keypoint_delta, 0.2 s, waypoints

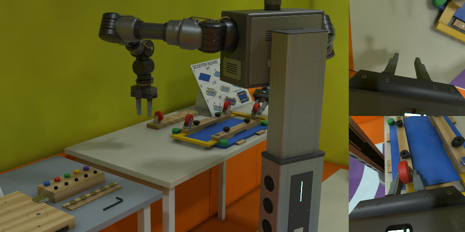R 405 648 2342, -48 64 -59, -77 0 63, 27. L -135 585 2088, -1 100 0, 86 0 -51, 43. Base. Camera 727, 0 28 96, 100 0 0

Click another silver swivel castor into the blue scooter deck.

R500506500492500505507500493 L500500500 B500500500
